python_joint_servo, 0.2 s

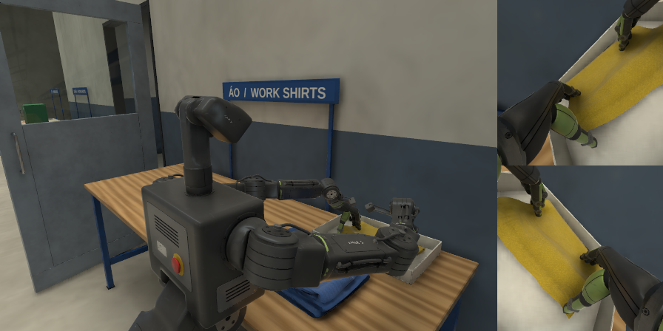R joints 76 20 -72 45 65 -53 11, 717 -168 34, 1 0 -100, 97 25 1, 96, tips 15 -11 123, 21 104 125, 4 104 125, -12 105 122, -28 103 103. L joints 78 1 -77 35 57 -53 28, 713 25 31, 0 -2 -100, -98 18 -1, 96, tips 15 10 124, 21 -100 126, 4 -106 125, -12 -105 122, -27 -101 104. Torso joints 348. Base. Camera -301 -581 619, 61 75 -26, 77 -64 -3
right.servo_j([1.329, 0.343, -1.264, 0.786, 1.132, -0.917, 0.195])
right.gripper.move(0.096)
right.move_thumb(0.015, -0.011, 0.123)
right.move_index(0.021, 0.104, 0.125)
right.move_middle(0.004, 0.104, 0.125)
right.move_ring(-0.012, 0.105, 0.122)
right.move_little(-0.028, 0.103, 0.103)
left.servo_j([1.367, 0.017, -1.341, 0.606, 0.991, -0.924, 0.494])
left.gripper.move(0.096)
left.move_thumb(0.015, 0.010, 0.124)
left.move_index(0.021, -0.100, 0.126)
left.move_middle(0.004, -0.106, 0.125)
left.move_ring(-0.012, -0.105, 0.122)
left.move_little(-0.027, -0.101, 0.104)
torso.move(0.348)
base.move(0.000, 0.000, 0.000)

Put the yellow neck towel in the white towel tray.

right.servo_j([1.325, 0.358, -1.267, 0.818, 1.124, -0.921, 0.214])
right.move_index(0.021, 0.104, 0.124)
left.servo_j([1.363, 0.034, -1.345, 0.642, 0.982, -0.935, 0.516])
left.move_index(0.021, -0.105, 0.124)
left.move_middle(0.004, -0.104, 0.125)
left.move_ring(-0.013, -0.104, 0.122)
left.move_little(-0.028, -0.103, 0.103)
